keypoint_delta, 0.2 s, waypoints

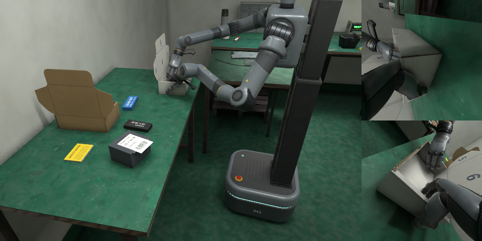R -56 639 1539, -22 97 11, -27 4 -96, 59, tips 16 7 123, 27 82 124, 6 83 125, -15 78 121. L -83 634 1327, -72 69 4, -17 -12 -98, 10, tips 17 -35 124, 25 -63 123, 6 -61 123, -14 -61 121. Base. Camera 662, -1 54 84, 100 2 0

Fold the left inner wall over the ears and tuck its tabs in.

R498510500501500498504501506t501501500i500500500m500500500r500501500 L499520498495495514492493494t502486495i500499501m500500500r500500500 B500500501
